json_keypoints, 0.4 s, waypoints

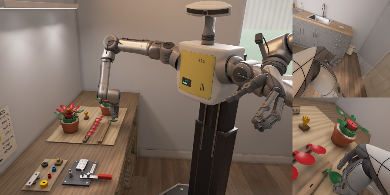R 314 -530 76, 2 2 -100, -52 -85 -2, 22, tips 14 25 135, 25 77 135, 6 48 125, -11 70 132. L 457 451 547, 68 -37 -63, -37 -92 13, 104, tips 9 10 133, 25 -112 135, 6 -113 135, -11 -113 131. Base. Camera 986 729 785, -56 -74 -37, -80 60 2
{"right": {"points": [312.1, -532.0, 196.4, 325.0, -511.9, 76.9, 303.1, -547.8, 76.0], "thumb": [14.3, 24.6, 134.6], "index": [25.1, 77.5, 135.4], "middle": [5.8, 48.4, 125.4], "ring": [-11.3, 70.4, 131.5]}, "left": {"points": [374.8, 495.3, 623.3, 433.4, 394.4, 555.5, 479.7, 507.9, 539.2], "thumb": [8.8, 9.9, 133.1], "index": [24.9, -112.5, 134.8], "middle": [6.5, -112.5, 135.3], "ring": [-11.4, -113.3, 131.3]}, "base": [0.0, 0.0, 0.000]}

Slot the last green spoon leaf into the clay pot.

{"right": {"points": [313.0, -531.6, 177.7, 325.8, -511.5, 58.2, 304.0, -547.3, 57.2], "thumb": [14.0, 24.9, 134.6], "index": [25.2, 77.5, 135.4], "middle": [6.1, 48.1, 125.2], "ring": [-11.3, 70.5, 131.5]}, "left": {"points": [375.0, 495.1, 623.2, 433.6, 394.2, 555.4, 479.9, 507.8, 539.2]}, "base": [-0.1, 0.1, 0.000]}
